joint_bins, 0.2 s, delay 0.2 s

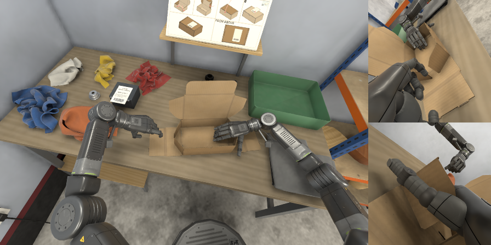R joints 61 30 -52 63 120 -68 -96, 576 -89 -9, 17 50 -85, -19 86 47, 32, tips 115 53 52, 22 106 124, 3 95 125, -13 87 121, -29 103 103. L joints 80 45 -59 60 113 -87 -83, 581 276 81, 9 -14 -99, 7 99 -14, 47, tips 16 -17 107, 24 -104 113, 5 -56 99, -12 -50 92, -23 -47 82. Torso joints 196. Base. Camera 211 214 734, 54 -14 -83, -16 -99 6

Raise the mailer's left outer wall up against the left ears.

128 128 128 128 128 128 128 84 128 128 128 128 128 128 128 128 128 128 128 128 128 128 128 127 126 127 126 126 130 131 161 128 128 128 129 125 127 128 124 131 128 124 131 128 125 130 128 128 128 128
